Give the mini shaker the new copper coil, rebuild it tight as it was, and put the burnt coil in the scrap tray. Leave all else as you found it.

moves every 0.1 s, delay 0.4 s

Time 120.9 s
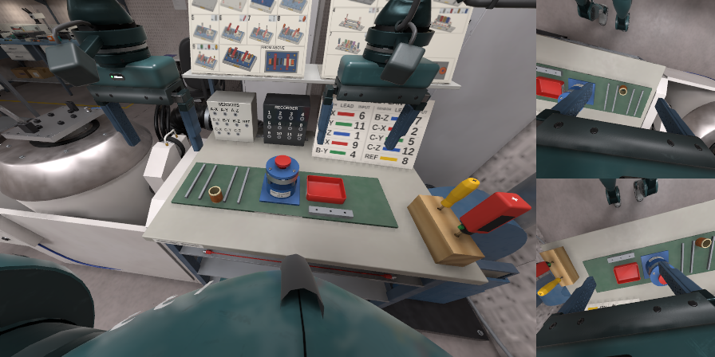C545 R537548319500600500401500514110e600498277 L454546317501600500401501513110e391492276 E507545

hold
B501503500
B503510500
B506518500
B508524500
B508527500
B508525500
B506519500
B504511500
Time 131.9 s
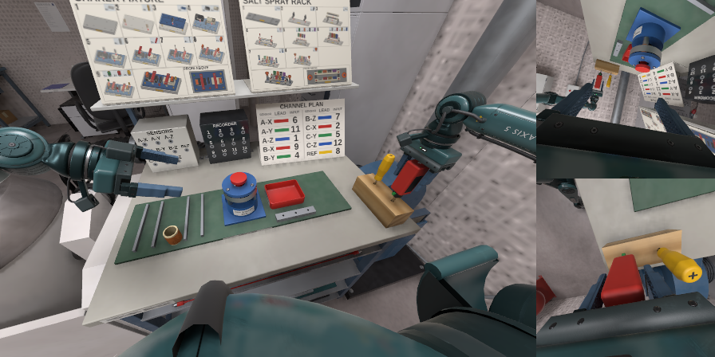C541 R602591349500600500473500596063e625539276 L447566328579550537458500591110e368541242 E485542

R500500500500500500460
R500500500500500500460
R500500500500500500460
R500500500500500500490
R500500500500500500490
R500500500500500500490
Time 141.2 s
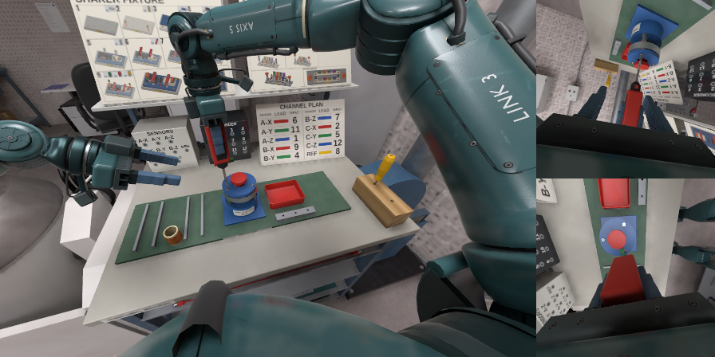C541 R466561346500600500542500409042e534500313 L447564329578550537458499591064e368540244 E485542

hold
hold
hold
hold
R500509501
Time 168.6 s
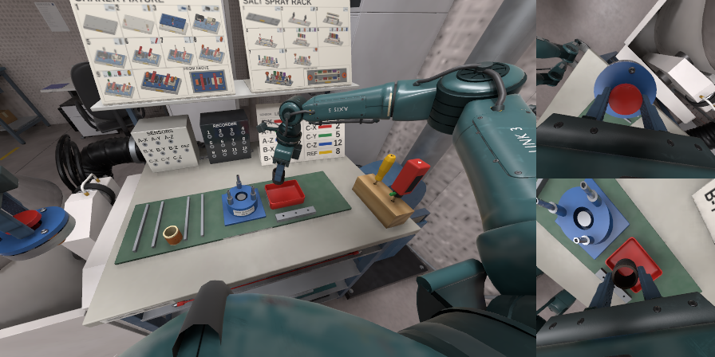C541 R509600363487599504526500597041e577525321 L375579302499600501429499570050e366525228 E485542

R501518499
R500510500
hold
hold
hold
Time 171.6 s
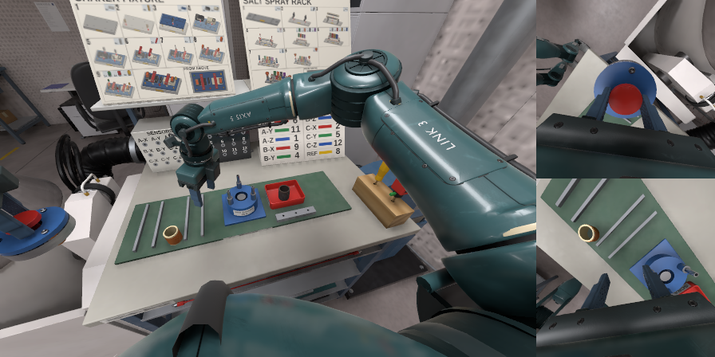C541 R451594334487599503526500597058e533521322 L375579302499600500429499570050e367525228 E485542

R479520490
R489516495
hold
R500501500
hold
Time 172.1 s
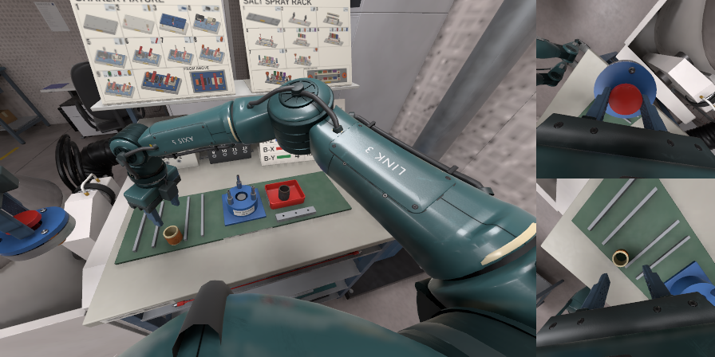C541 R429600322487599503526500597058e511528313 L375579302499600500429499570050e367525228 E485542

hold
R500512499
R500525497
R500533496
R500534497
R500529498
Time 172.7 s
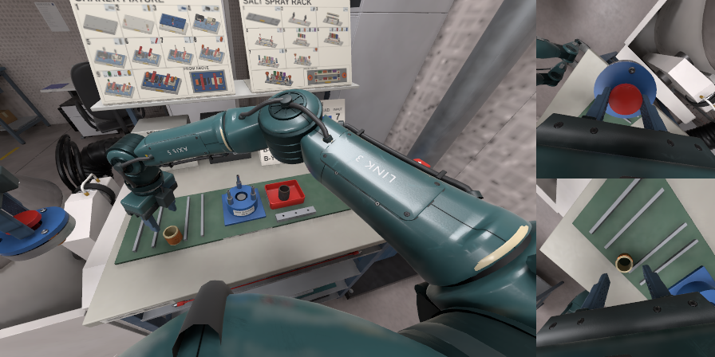C541 R427603322487599503526500597058e508531312 L375579302499600500429499570050e367525228 E485542

R500521499
R501510500
hold
hold
hold
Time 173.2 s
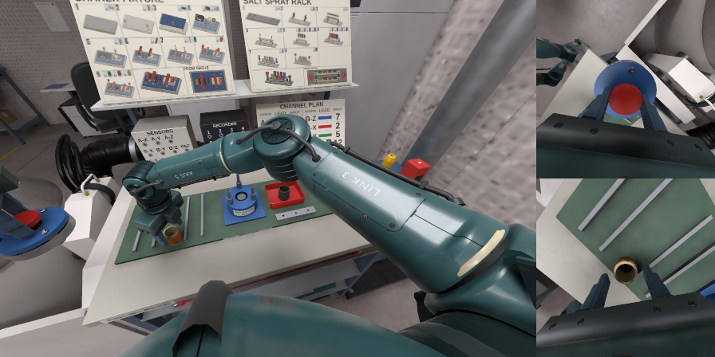C541 R427619320487599503526500597058e506540311 L375579302499600500429499570050e367525228 E485542

R500500500500500500460
R500500500500500500460
R500500499500500500460
R500500499500500500460
R500500499500500500490
R500500500500500500490
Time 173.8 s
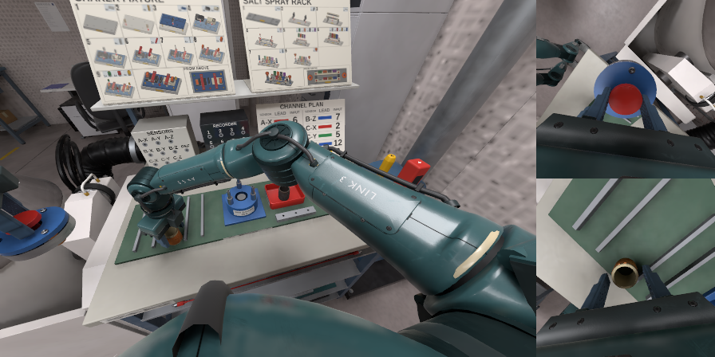C541 R427622320487599503526500597057e505542310 L375579302499600500429499570050e367525228 E485542

R500492500500500500490
R500479500
R501467500e505476502
R502459500
R507456504
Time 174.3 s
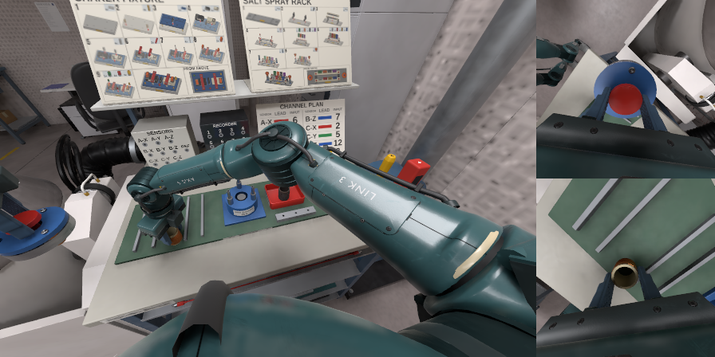C541 R427622320487599503526500597041e505542310 L375579302499600500429499570050e367525228 E485542

R516459510500500500500
R526465518
R535474524
R541481528
R543483529
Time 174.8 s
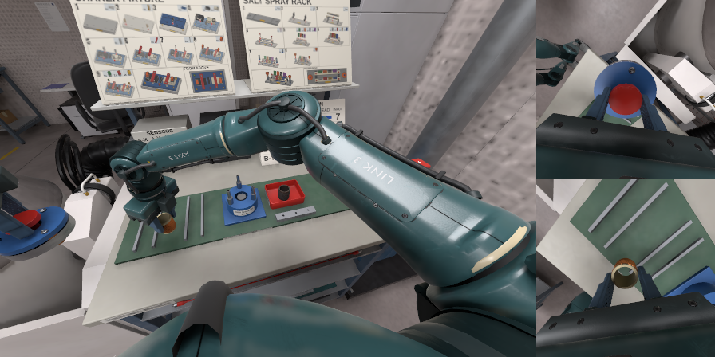C541 R429602322487599504526500597041e511527313 L375579302499600500429499570050e367525228 E485542

R543486530
R543490530
R544496530
R544501530e537499505
R539505526e530502504
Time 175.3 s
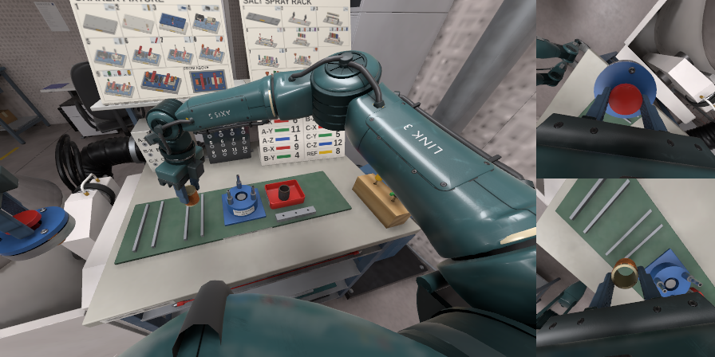C541 R447590335487599504526500597041e528520320 L375579302499600500429499570050e367525228 E485542

R530504520e523502502
R518503512
R507501505
R502500501
hold
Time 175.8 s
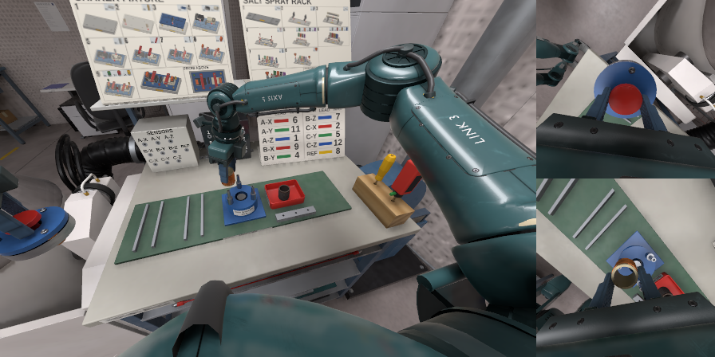C541 R470588351486599504526500597041e548519324 L375579302499600500429499570050e366525228 E485542

hold
R502512499
R503525498
R502533498
R501533500
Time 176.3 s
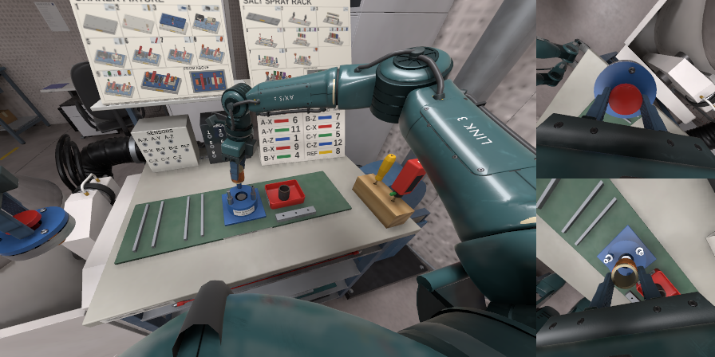C541 R475589354487599504526500597041e551520324 L375579302499600500429499570050e367525228 E485542

R500527500
R500518499
R501508499
hold
hold
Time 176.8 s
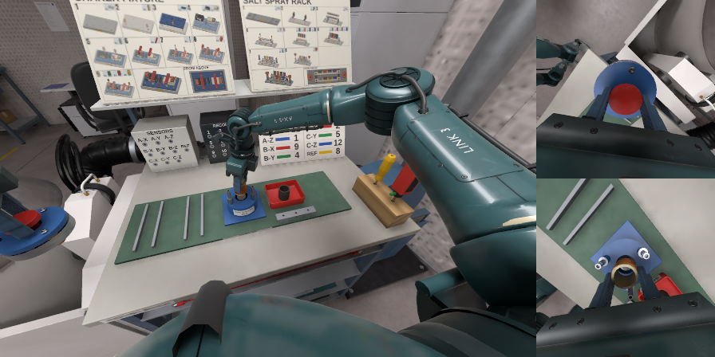C541 R476604354487599504526500597041e551526325 L375579302499600500429499570050e367525228 E485542

R500499500
hold
R499500500
hold
R500501500
R500502500
R500504499
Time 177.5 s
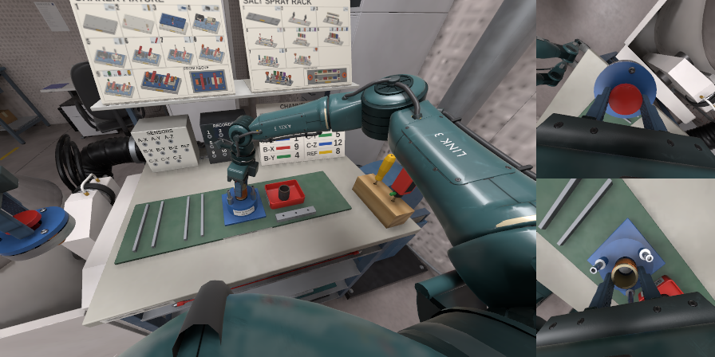C541 R476607354487599504526500597041e550529326 L375579302499600500429499570050e367525228 E485542

R500504499
R501504499
hold
hold
R501500499
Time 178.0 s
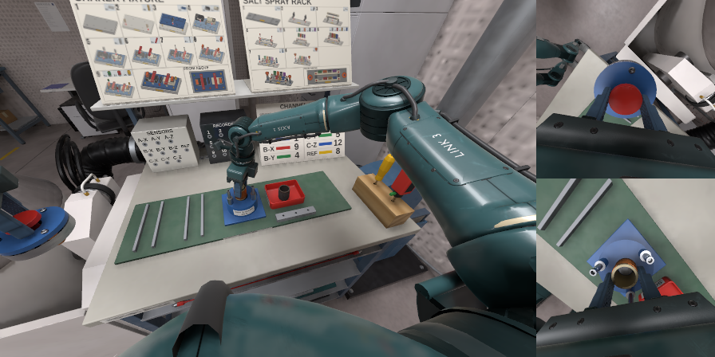C541 R475608354487599504526499597041e550529326 L375579302499600500429499570050e367525228 E485542

R501497499
R500496500
R500497500
hold
hold
hold
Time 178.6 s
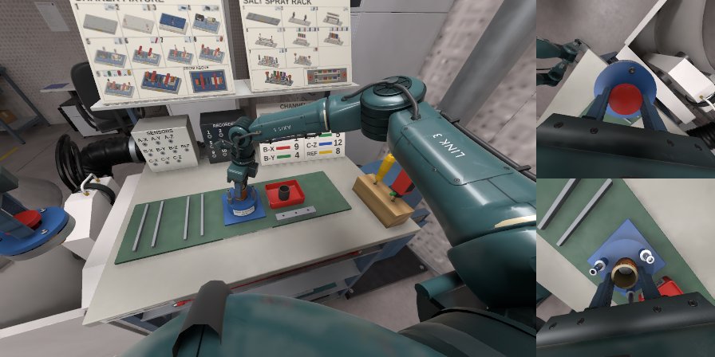C541 R475608354487599504526500597041e550529326 L375579302499600500429499570050e367525228 E485542

R501500500
R501501500
R501503500
R501504500
R500504499
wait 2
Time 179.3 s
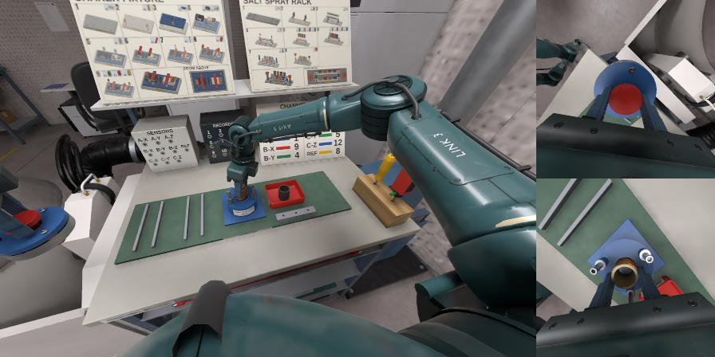C541 R475607354487599504526500597041e550529326 L375579302499600500429499570050e367525228 E485542

R501500500
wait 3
R500505499
R500510499
R500512500
R501510500
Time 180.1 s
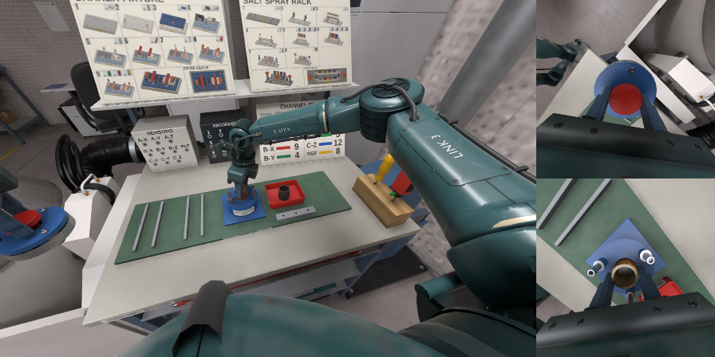C541 R475609354487599504526500597041e550530326 L375579302499600500429499570050e367525228 E485542

R501506500
hold
hold
hold
R500501500500500500521
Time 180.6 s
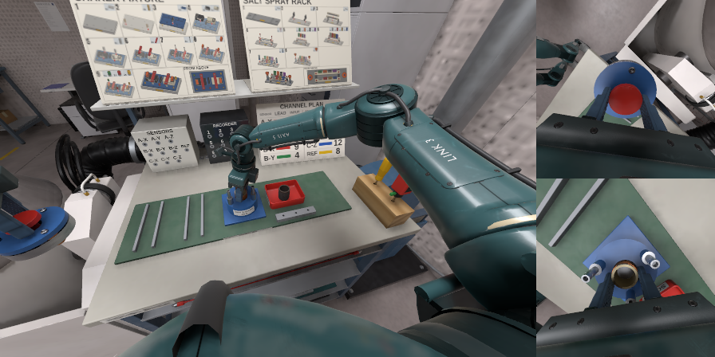C541 R475614354487599504526500597041e549533326 L375579302499600500429499570050e367525228 E485542

hold
hold
hold
R501501501
hold
R501494500
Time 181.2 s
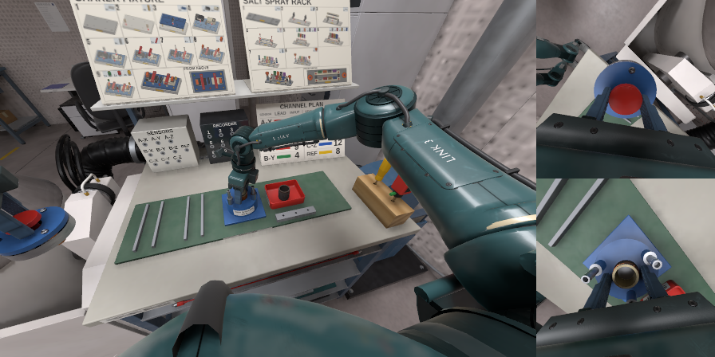C541 R475614354487599504526500597062e549533326 L375579302499600501429499570050e367525228 E485542

R501483500
R500469500
R500460499e505476496
R503454499
R510451499
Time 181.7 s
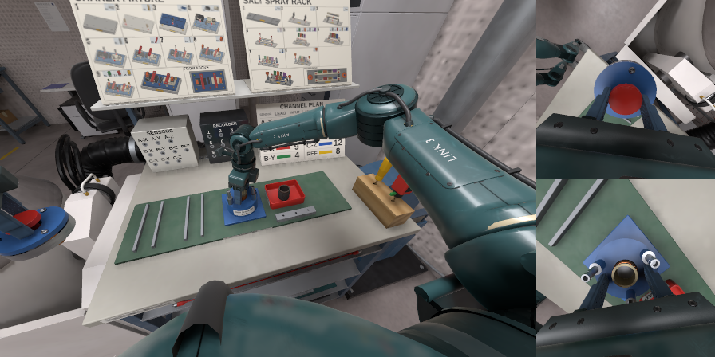C541 R476611354487599504526500597062e550531326 L375579302499600500429499570050e367525228 E485542

R522457499500498500500 L507497503
R537468498500497500500 L519497509
R548478497499496499500 L532498516
R552484498499495498500 L542498521e509486529
R552487498499494498500 L547498523e512484533
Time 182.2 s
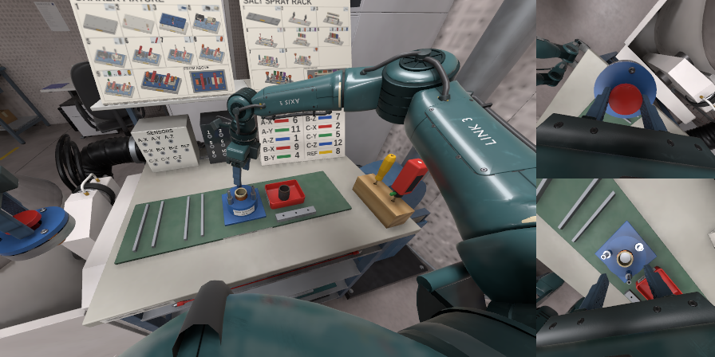C541 R479589354487599504525499597062e554521324 L375579302499600500429499570050e367525228 E485542

R553488497499493498500 L548498524e515486536
R554488497499492498500 L547498524e517488536
R554487497499492498500 L547498524e520489537
R554487497499492497500 L547498524e523490537
R553487497500492497500 L548499524e526492537
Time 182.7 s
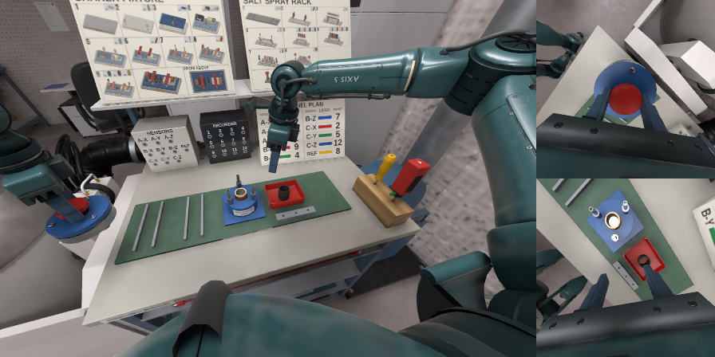C541 R505578353489599502516500599062e577515319 L396579313499600500429499570050e370519240 E485542

R553487498500493498500 L548498525e529494537
R554487497499493498500 L548498525e531496536
R554489497499492497500 L547498524e533497533
R554490498500492497500 L547499524e536499531
R555492498500492498500 L548498525e539501530
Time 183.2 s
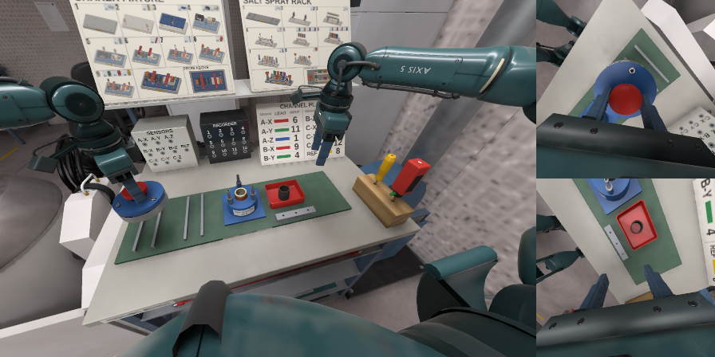C541 R534570351492600501501499600062e598517307 L422580327500600500429500570050e382514261 E485542

R555495498500493498500 L548498525e541502528
R554500498500493497500 L547498524e542504525
R554503498500493497500 L547498524501500500500e546505523
R554506498501494498500 L543501523
R554507497501495499500 L538506520
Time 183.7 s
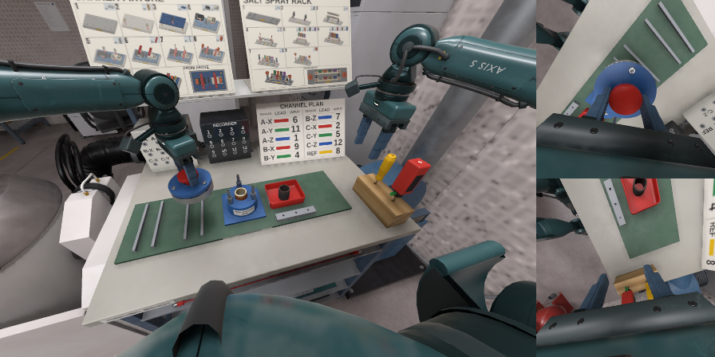C541 R564565350496600499487500599062e613522294 L449580340500600500429500570050e402513280 E485542

R547506497500496499500 L529511515
R535505498 L517513510
R521503499500499499500 L508511506
R508501500
hold
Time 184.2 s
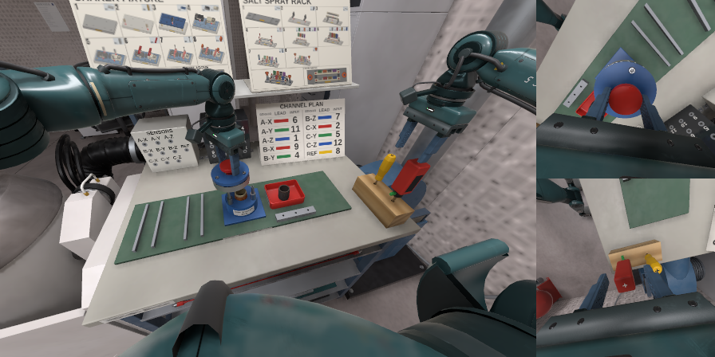C541 R594567349499600500475499597062e622531282 L472582352500600500429500570050e426518292 E485542

R500499499500500499500
hold
hold
R500500500 L500499499
L500501499
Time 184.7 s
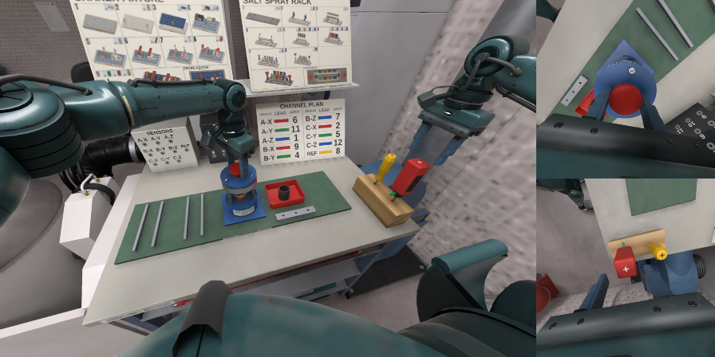C541 R602568349500600500474500597062e624534279 L476587355500600500429500570050e432523294 E485542

L499502500
L499501500
L500501500
L501502500
L501502500
L500502499
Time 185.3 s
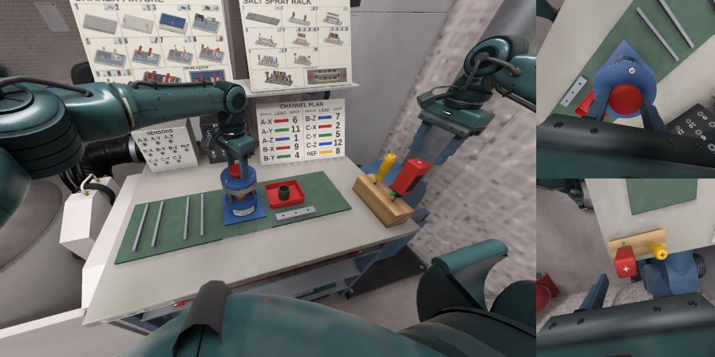C541 R602568349500600500474500597062e624534279 L475588355500600500429500570050e432523294 E485542

hold
L500500499
hold
hold
R501510500 L500498499
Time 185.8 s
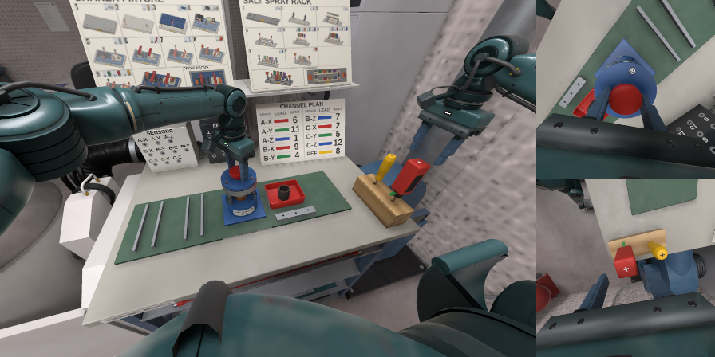C541 R602568349500600500474500597062e624534279 L475590355500600500429500570050e432524295 E485542

R502522500499500501500 L500496499
R501531500 L500495500
R500535500 Le501495499
R500533499 L500497500
R500528499 L500498500
R500521499 L500500500
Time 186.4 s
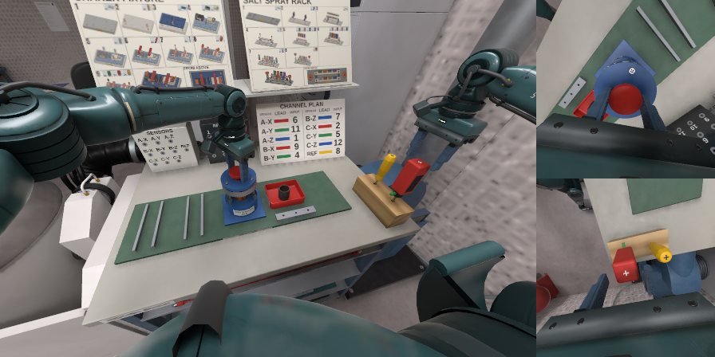C541 R602577349499600499474501596062e624536278 L475589354500600500429500570050e432524295 E485542

R500515499 L500501500
R500508499
hold
hold
L500501499
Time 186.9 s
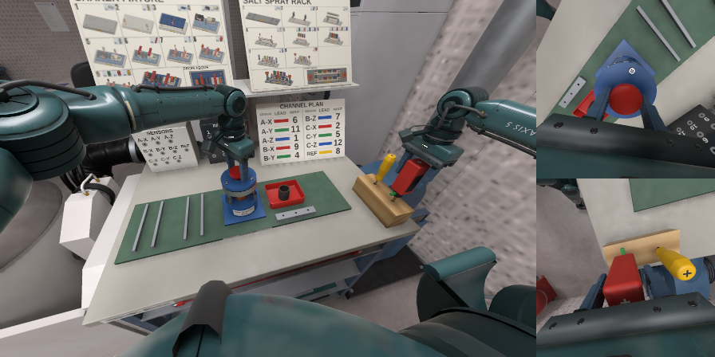C541 R602590349499600499474501596062e625538277 L475590355500600500429500570050e432524295 E485542

L500504499
R500500500 L500506500
L500509500
L500512500
L500516500
R500501501499500500500 L500518500
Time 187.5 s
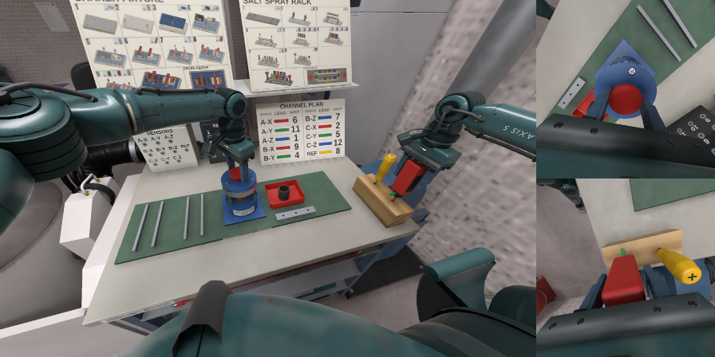C541 R602592349499600499474501596062e625538277 L475591355500600500429500570050e432524295 E485542

L500520500
hold
hold
L500508500
L500497500
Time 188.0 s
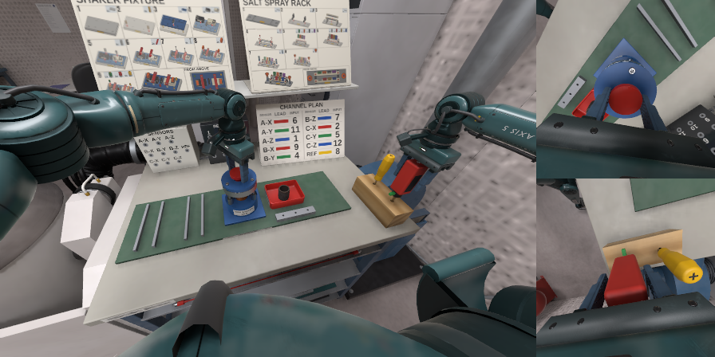C541 R602592349499600499474501596062e625538278 L475591356500600501429499570050e432525296 E485542

L500494500
R500498500 L500494499e501494499
hold
hold
hold
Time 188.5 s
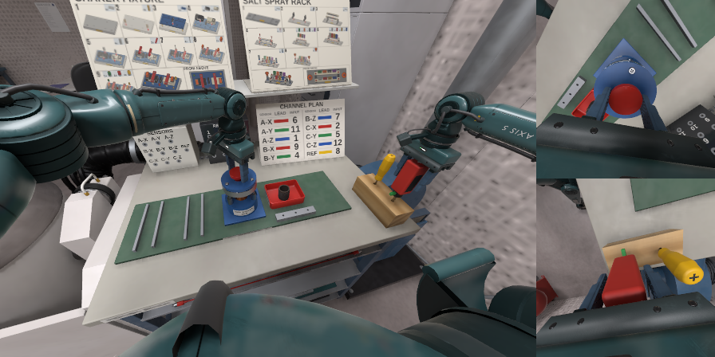C541 R602592349499600498474502596062e625538277 L475590355500600500429500570050e432525294 E485542

hold
hold
L500498499501500499500
hold
L501500500
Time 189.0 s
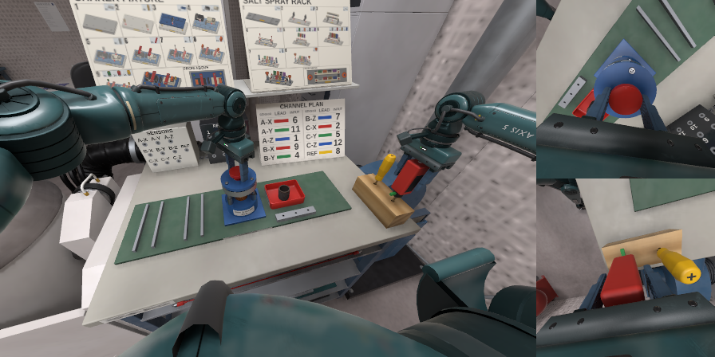C541 R602592349499600498474501596062e625538277 L475590355500600500429500570050e432524295 E485542

L501502500
L501503499
L500502499
hold
hold
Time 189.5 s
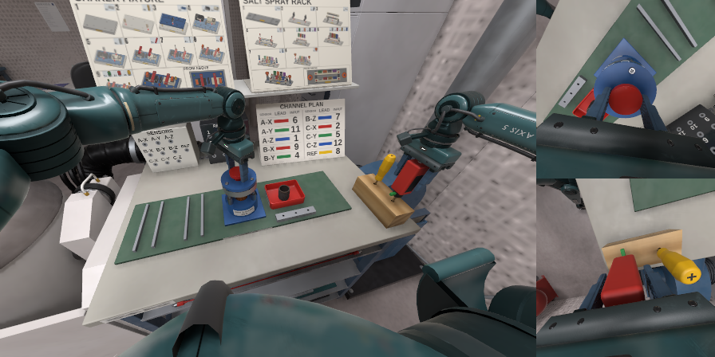C541 R602592349499600498474501596062e625538277 L476591355500600501429500570050e431524295 E485542

L500498500
L500495500
L500495500
L500494500
hold
hold
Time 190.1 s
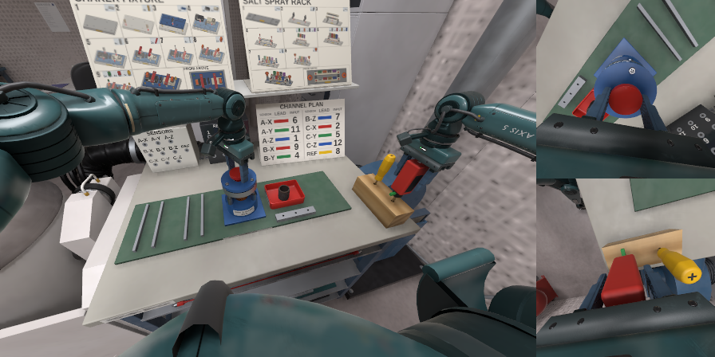C541 R602592349499600498474501596062e625538277 L475591355501600501429500570050e431524295 E485542

hold
hold
L500498499500499500500
L500499499
L500500499
L500502499
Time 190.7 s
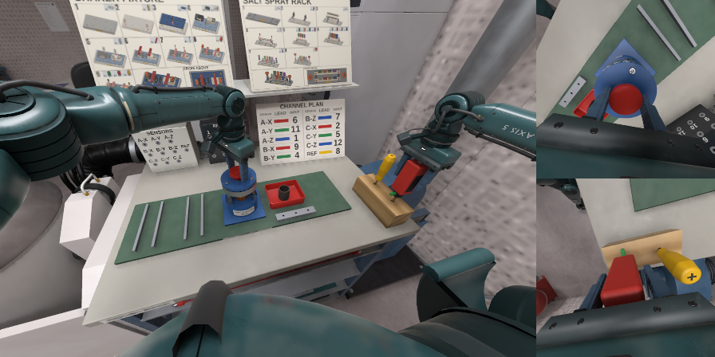C541 R602592349499600498474501596062e625538277 L476590355501600501429500570050e431524294 E485542

L500503499
L500502499
L500501499500500500500
L500500499
L500500499
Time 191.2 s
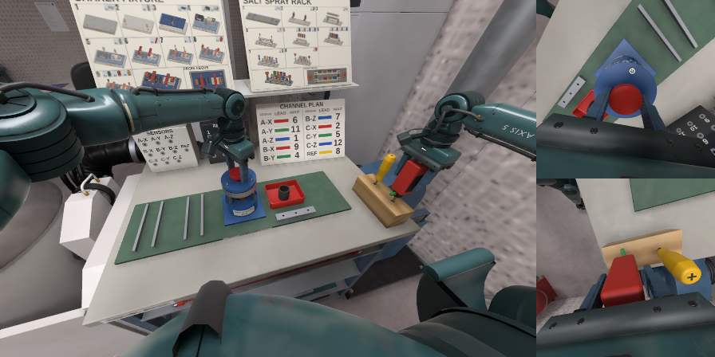C541 R602592349499600498474501596062e625538277 L475591355500600501428500569050e431524295 E485542

hold
L500497499
L500495499
L500494499
hold
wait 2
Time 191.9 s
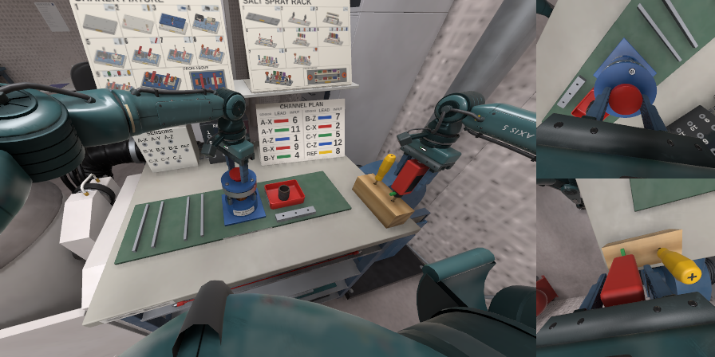C541 R602592349499600498474502596062e625538277 L475591354500600501428499569050e431524294 E485542

hold
L501496500500499500500
L501497500500498499500
L501498500
L501500500501499500500
L501502500
L500503499500500500500
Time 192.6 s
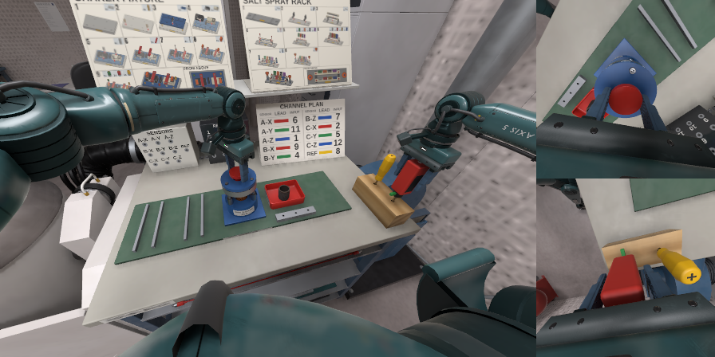C541 R602592349499600498474501596062e625538277 L476590355500600501427500569050e431524294 E485542

L500503499
hold
hold
L500498499
L500495499
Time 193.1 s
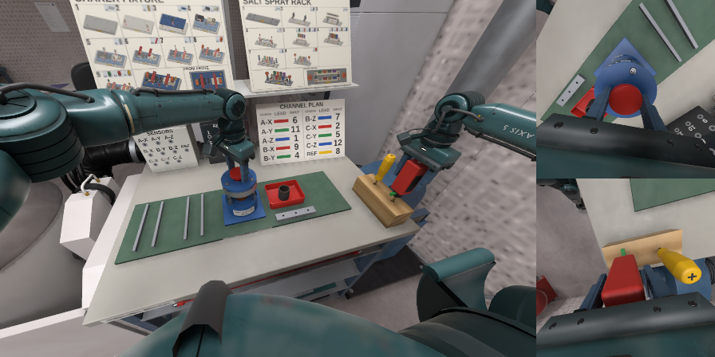C541 R602592349499600498474501596062e625538277 L476591355501600502427499568050e431524295 E485542

L500495500
L500494500
hold
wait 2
L500497500500502500500
L499498500500504500500e500497499
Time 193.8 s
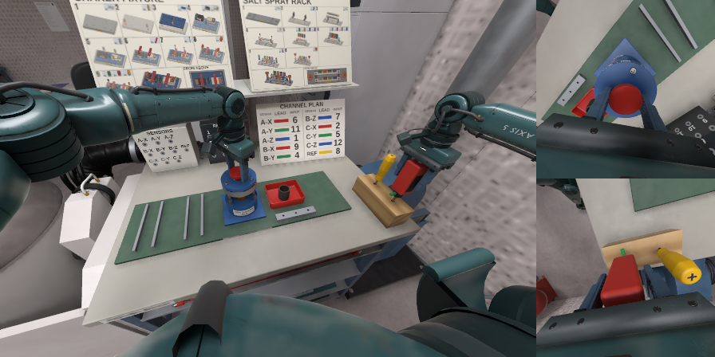C541 R602592349499600498474501596062e625538277 L476590355501600501427500568050e431524294 E485542

L499499500500503500500e500497499
L500500500e500499499
L500502500e500502500
L500503499e499502500
L500501499e499501500
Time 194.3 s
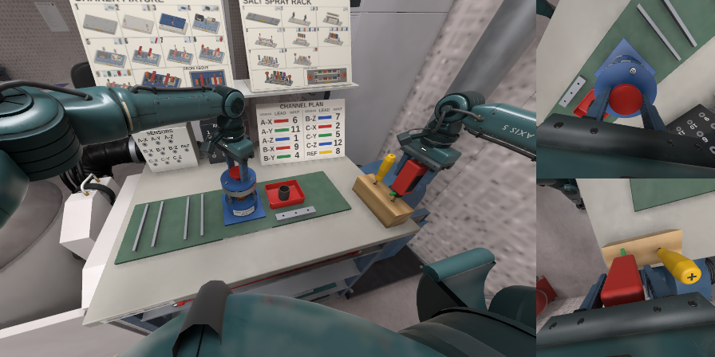C541 R602592349499600498474501596062e625538277 L475590355501600501429500570050e431524294 E485542

L500501499500501500500e499501500
hold
hold
L500497500
L500495500
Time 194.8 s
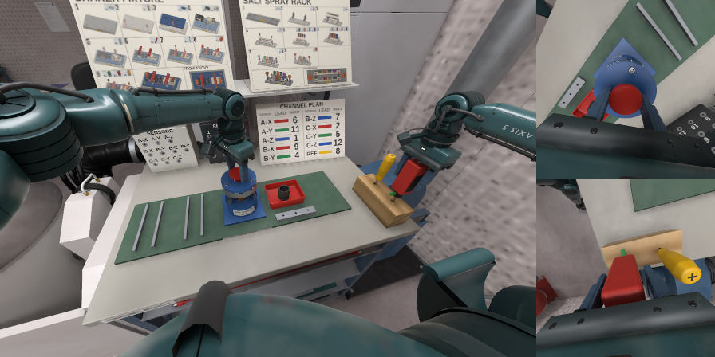C541 R602592349499600498474501596062e625538277 L475591355501600502429499571050e431524295 E485542

L500494500
hold
L500496500
hold
hold
L501497499500498500500
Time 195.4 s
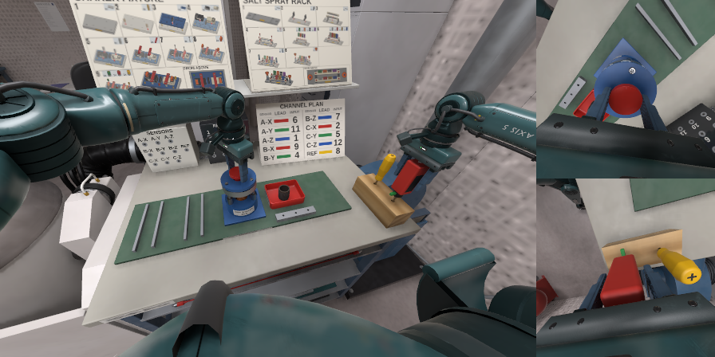C541 R602592349499600498474501596062e625538277 L475591355501600501430500571050e431524294 E485542

L501497498500497500500
L501498499
L501500499
L501502499
L501503499
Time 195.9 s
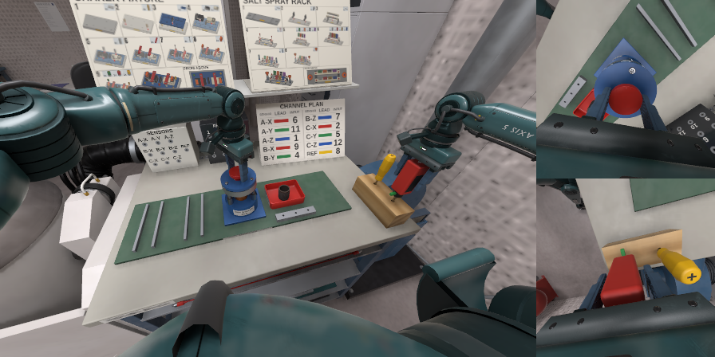C541 R602592349499600498474501596062e625538277 L476590355501600501429500570050e431524294 E485542

L500503499
hold
hold
L500498499
L500495499
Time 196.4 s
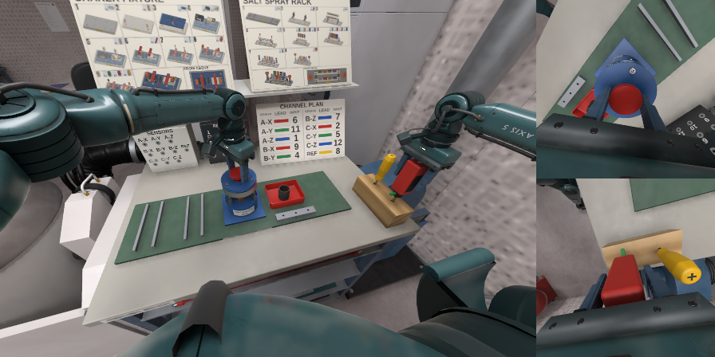C541 R602592349499600498474501596062e625538277 L476591355500600502428499569050e431524295 E485542

L501494499
Le502494499
hold
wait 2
L501497500
L501497501
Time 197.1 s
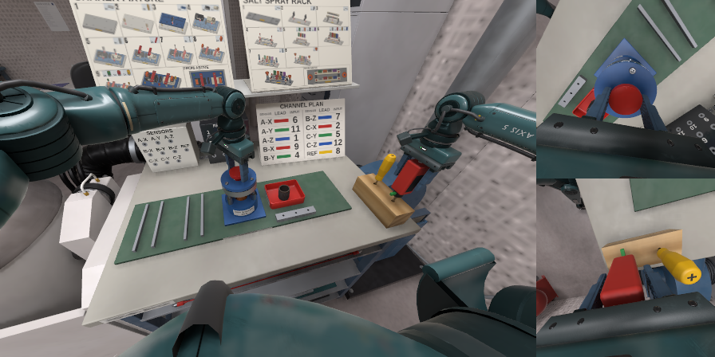C541 R602592349499600498474502596062e625538277 L476590354501600501428499569050e431523294 E485542

L500498501
L500500501
L500502501
L501503500501499500500
hold
L500501500
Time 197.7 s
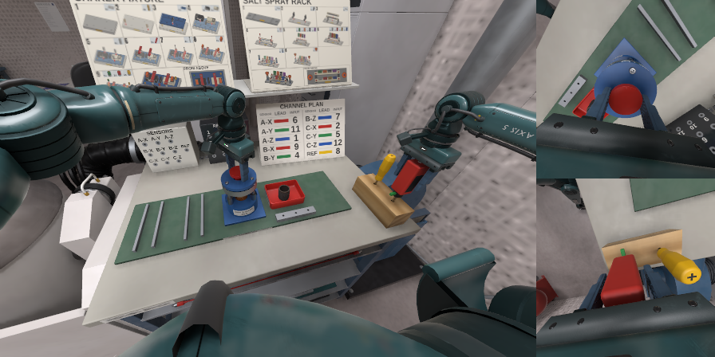C541 R602592349499600498474501596062e625538277 L476590355501600501428500570050e432524295 E485542

L500501500
hold
hold
L500498500
L500495500
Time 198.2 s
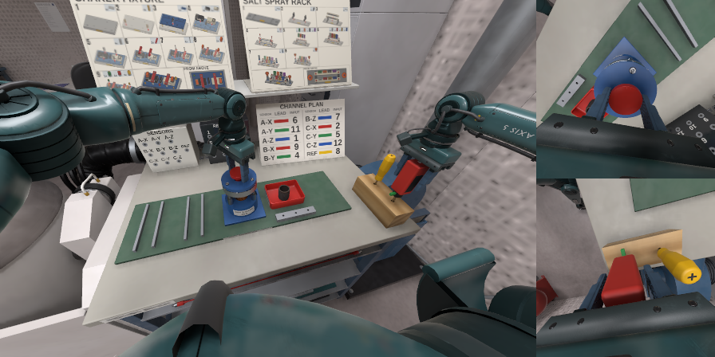C541 R602592349499600498474501596062e625538277 L476591355500600502428499569050e432524295 E485542

L500494500
hold
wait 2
L499497499500499500500
L498497498500498500500
L499498498
